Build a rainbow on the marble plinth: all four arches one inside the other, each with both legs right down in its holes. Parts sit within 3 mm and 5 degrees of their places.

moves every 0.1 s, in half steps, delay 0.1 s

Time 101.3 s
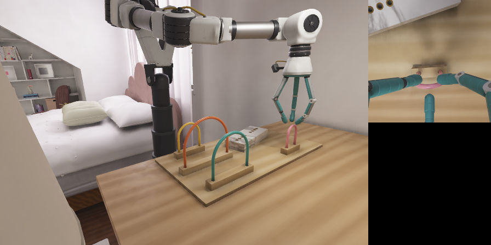C516 R589550410500600500600500497026t500481700i517510700m483510700e497472423

R500530502t500506500i495497500m505497500
R500520502t500506500i495497500m505497500
Rt500506500i495497500m505497500
Rt500506500i495497500m505497500
R499500502t500506500i495497500m505497500
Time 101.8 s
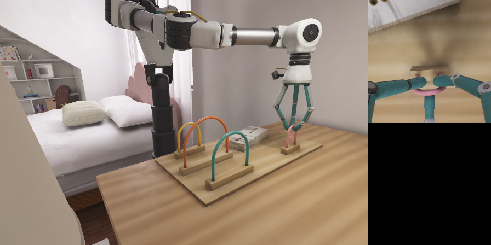C516 R589556409500600500600500497008t500490700i509505700m491505700e498475425

Rt500506500i495497500m505497500
Rt500505500i495497500m505497500
Rt500503498i496498498m504498498
Rt500506498i492496497m508496497
Rt500507498
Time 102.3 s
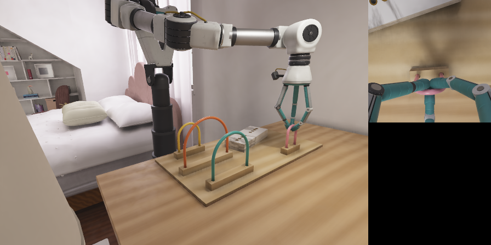C516 R589556409500600500600500497000t500495699i505503700m495503700e498475425

R499492504
R499484504m507495497
R499470502
R500456502
R500448502
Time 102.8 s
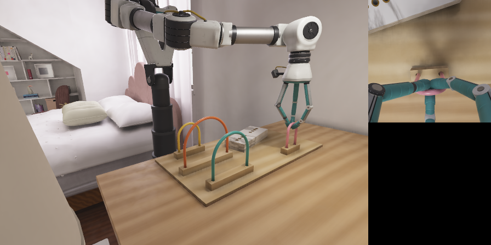C516 R589552409500600500600500497000t500496700i505504700m495504700e498474424

R501446504
R499454504
hold
R499484502
hold
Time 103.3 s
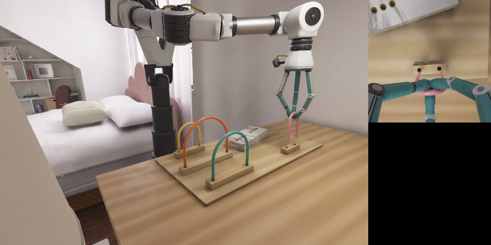C516 R589545409500600500600500497000t500496700i505504700m495504700e497471422

hold
hold
R499488504
R496478507500498500500
R491468512
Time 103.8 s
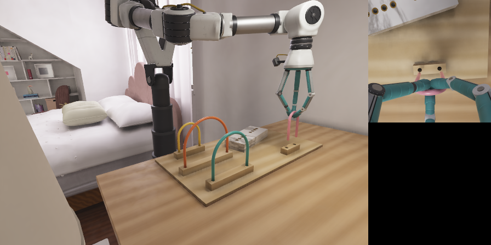C516 R589543409500600500600500497000t500496700i505504700m495504700e497470421

R484466518500496500500e481490480
R471466527500494500500
R462468538500490500500
R450470549500488500500
R439474557500486500500
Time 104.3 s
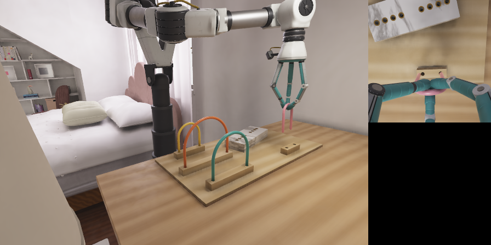C516 R583537415500600500600500502000t500496700i505504700m495504700e490470415

R431480563500486500500
R427486566500484502500
R428492568500484502500e449516473
R431500567500484502500
R438510562502486501500
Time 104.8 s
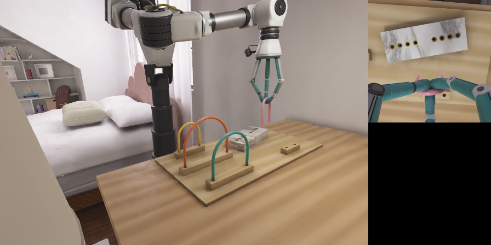C516 R569535427501600499599499513000t500496700i505504700m495504700e479475409

R444520552502488501500
R456530541502490501500
R468536532
R480538521500496502500
R489538515
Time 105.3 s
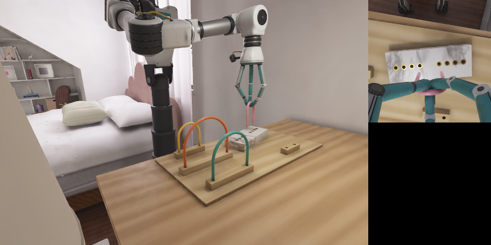C516 R560541435500600500598500519000t500496700i505504700m495504700e473480408

R494532508
R497524505
R499514504
hold
hold
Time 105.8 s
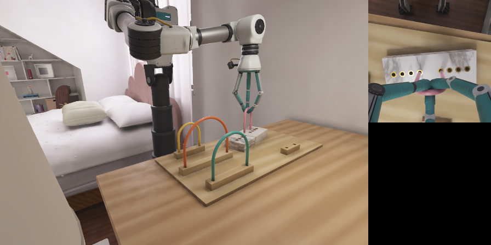C516 R559546436500600500598500520000t500496700i505504700m495504700e472482408

hold
hold
R500498502500498498500
R500500502
R499504502500496500500
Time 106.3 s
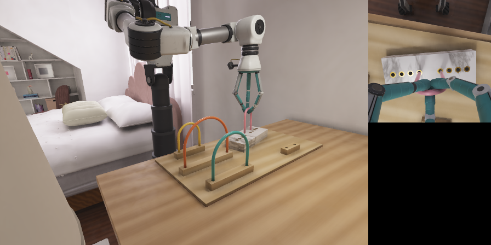C516 R559546436500600500598500520000t500496700i505504700m495504700e472482408

R499506502500494500500
R500510502
R500512502498496500500
R500512502
R499510502
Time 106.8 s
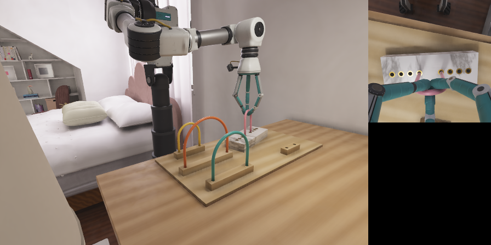C516 R559548436500600500597500523000t500496700i505504700m495504700e471483408

hold
hold
hold
hold
R503504503
R503510503
